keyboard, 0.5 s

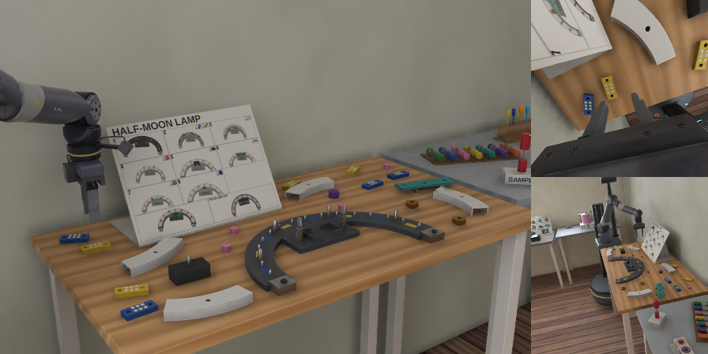R -376 512 1284, 1 100 0, 46 -1 -89, 44. Base. Camera 612, 0 32 95, 100 1 0

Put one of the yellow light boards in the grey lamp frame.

> a4 f23 w12
